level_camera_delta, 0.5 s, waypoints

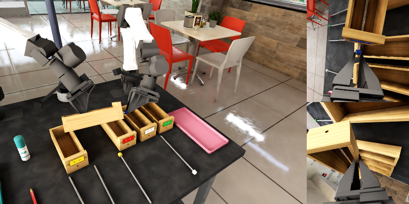R -205 455 556, 64 74 -23, -38 56 74, 6. L -52 448 597, -21 73 -65, -38 55 75, 12. Camera 1402, 5 56 83, 100 -9 0

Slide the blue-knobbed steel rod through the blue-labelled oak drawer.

R500500500500500500494 L495500498500500500495
